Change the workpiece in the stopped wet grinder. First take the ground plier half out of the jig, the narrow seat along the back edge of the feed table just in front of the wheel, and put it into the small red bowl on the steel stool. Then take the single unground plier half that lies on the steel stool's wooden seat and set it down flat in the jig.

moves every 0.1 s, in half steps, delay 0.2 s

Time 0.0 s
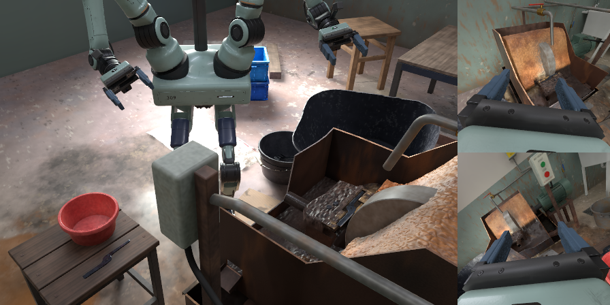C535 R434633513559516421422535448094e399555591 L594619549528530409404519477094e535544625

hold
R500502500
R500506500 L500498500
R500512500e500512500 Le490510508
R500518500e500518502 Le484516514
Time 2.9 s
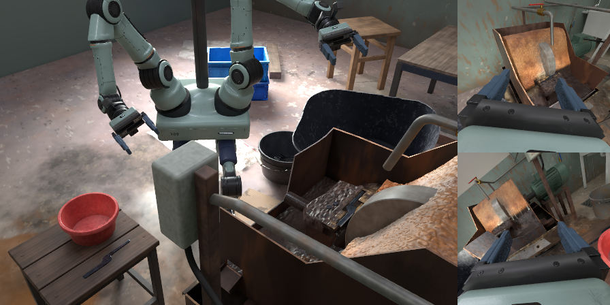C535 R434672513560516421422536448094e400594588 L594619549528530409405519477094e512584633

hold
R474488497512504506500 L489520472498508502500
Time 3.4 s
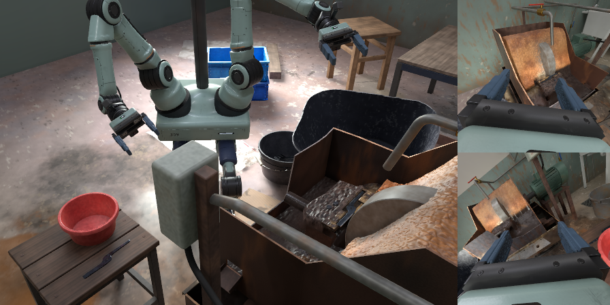C535 R433672513559518421422536450094e401592592 L593620548526529408404519478094e514583633

R408468504541518523500 L457576385494526510500
R408474508541522521500 L457578383494526512491
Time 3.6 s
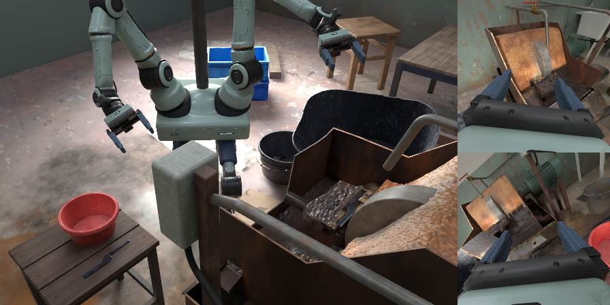C535 R427669513555529422418536455094e403589601 L591625540519529406402516485081e520583631

R408480514539526521500 L457578385496524512500
R410486518540528519500 L459578385498522512492
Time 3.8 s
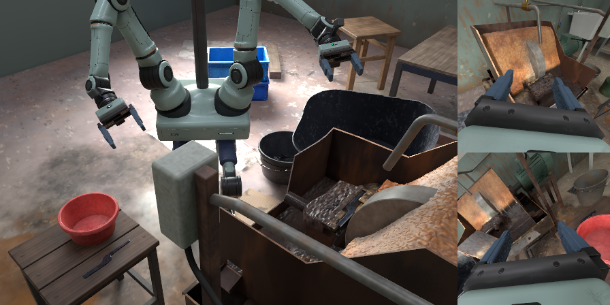C535 R420667513549542424414535464094e406587608 L587631531512527405401513492072e528583627

R411492524538530519500 L461580385498520512500
R413498528536532517500 L463580385500518512492
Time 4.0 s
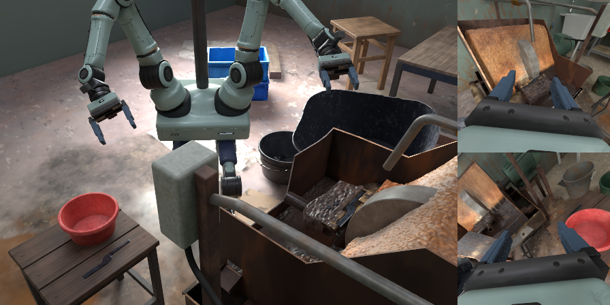C535 R413665514542552426410534473094e408586613 L584637522504527404400509498064e535584620

R417504536534534517500 L467582385502514510500
R421510540532536515500 L469582385506510510492
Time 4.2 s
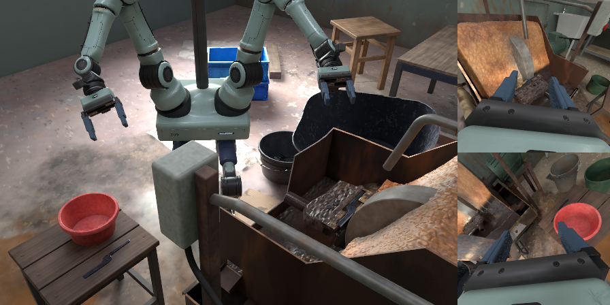C535 R406664516533562428406531484094e411585615 L581643513498526404400506504056e541586612

R425518546530538515500 L473586385510504510500
R427524552528542515500 L481586387514498512492
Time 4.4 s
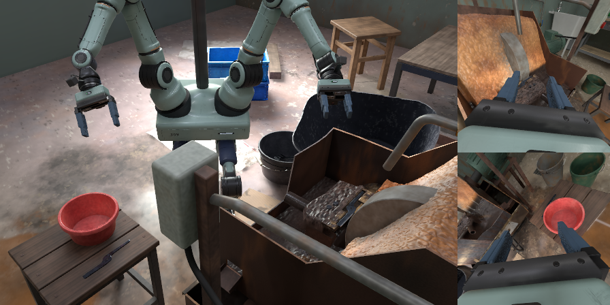C535 R399665519523569432404528495094e415584616 L578650504493527404400503508048e546589604

R430532558526542513500 L491584398522486513500
R434536560524544513500 L502576414528476511492
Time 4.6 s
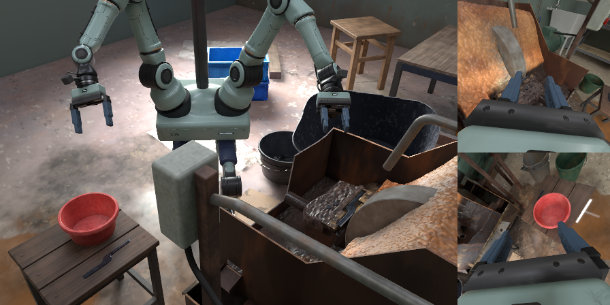C535 R393666522514575436403524508094e419583616 L576657495491529405400500509040e550593596

R436540564522544511500 L514564434532468507500
R440544566520546513500 L521550455532464505500
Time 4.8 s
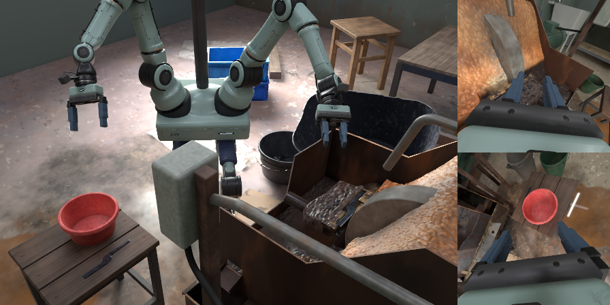C535 R388668527503580440404519520094e423583615 L575663486493534406400496506032e552596590

R444544569518544510500 L527540469532460503500
R450544565516542510500 L527536477532460503500
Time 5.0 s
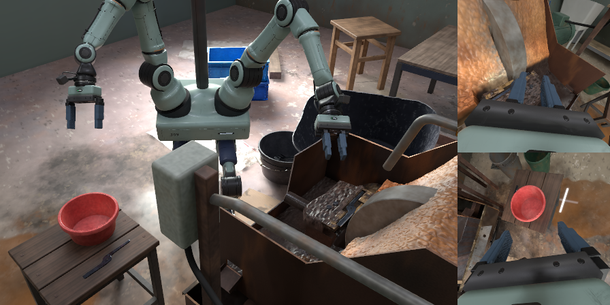C535 R383671532494583445407515533094e426582614 L576669481500542409400494497032e552598587

R465532545510530506500 L529538477534460503500
R481518526 L529544475534462503500
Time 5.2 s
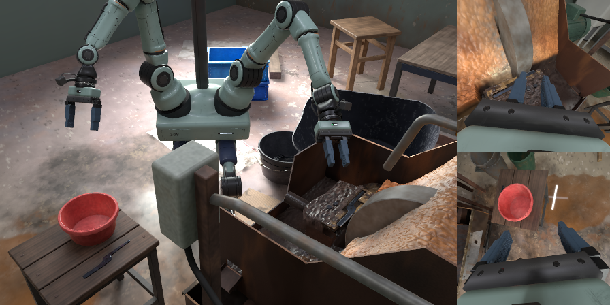C535 R378675537485585450411511545094e429582612 L578672478509550414401494486032e552598585

R494506510502506502500 L531550465534464503500
L533554455530466503500e472546417
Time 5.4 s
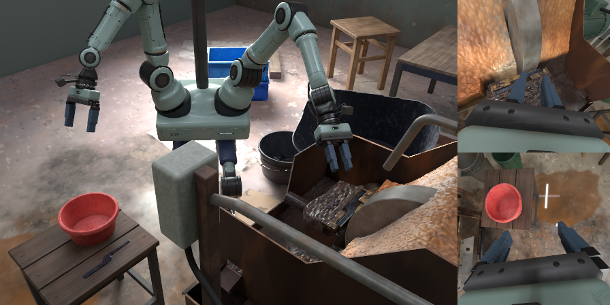C535 R375678541479586454415507553094e431582610 L581675477518557420403495475032e550600581

L537556449522472501500e490556422
L535554451514480500500e506560434
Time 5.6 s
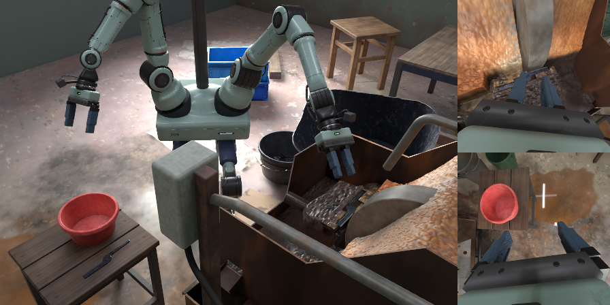C535 R375678542478586455416507554094e431582610 L583679474524565428406497465032e547602575

L527540465508488500500e509546454
Le505526476
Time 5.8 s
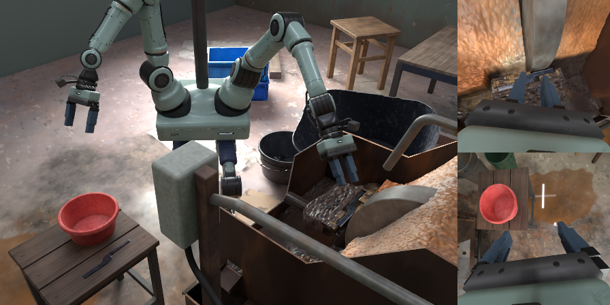C535 R375678542478587455416507554094e431583610 L586683470530569434409499458032e547607569

hold
hold
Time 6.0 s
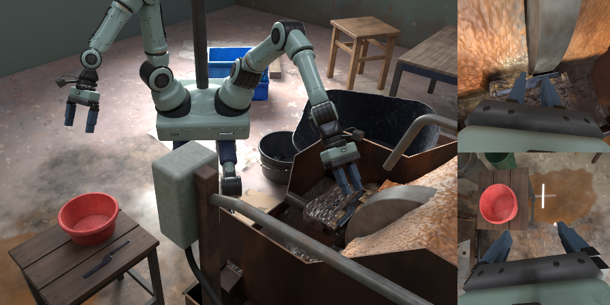C535 R375678542478587455416506554094e431583610 L588687467532571437411500455032e548610566

hold
hold
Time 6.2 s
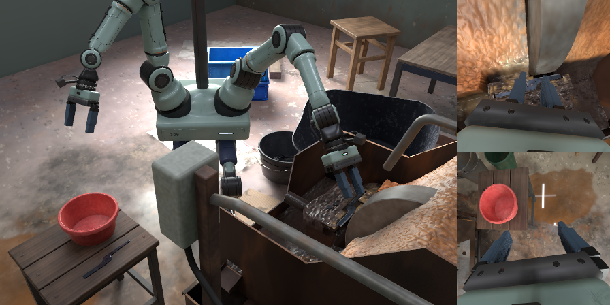C535 R375678542478587455416507554094e431583610 L588687466532571437411500455032e548611566

L500518498
L500538494
L500550492
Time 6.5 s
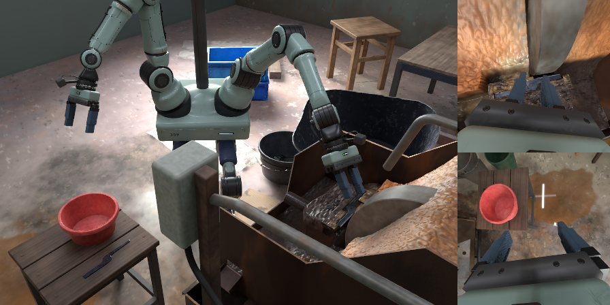C535 R375678542478587455416507554094e431583610 L588687466532571437411500455032e548611566

L502548492
L502536494
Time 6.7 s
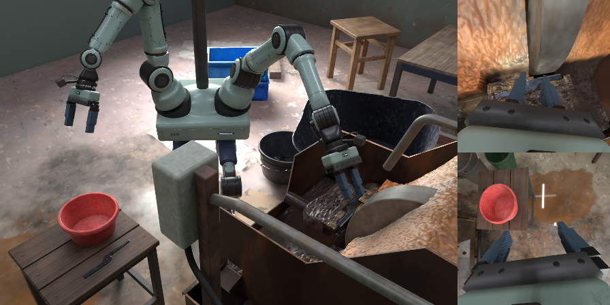C535 R375678542478586455416507554094e431583610 L588690466532571437411500455032e547613564

L502530496
L502522496
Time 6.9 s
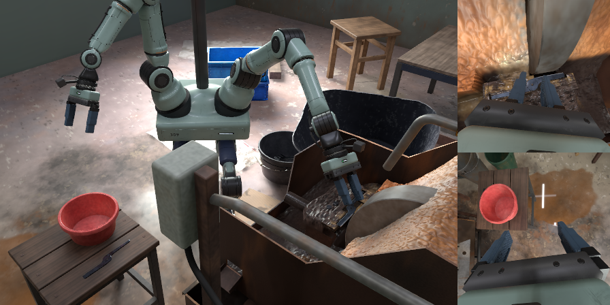C535 R375678542478587455416507554094e431583610 L588694465532571437411500455032e547614562

L502518496
hold
